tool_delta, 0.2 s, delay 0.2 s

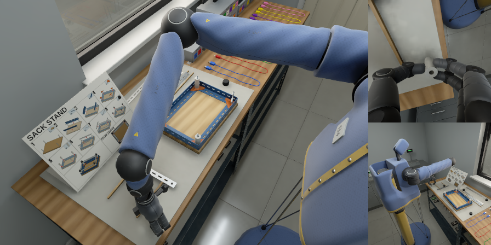R -127 944 326, 5 100 -6, 63 -8 -77, 13, tips 0 -19 158, 15 16 160, -15 17 160. Base. Camera 987, -2 77 64, 100 2 0

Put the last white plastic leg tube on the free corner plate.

R503501477500500500487t500509496i500494497m500491496 B500500500
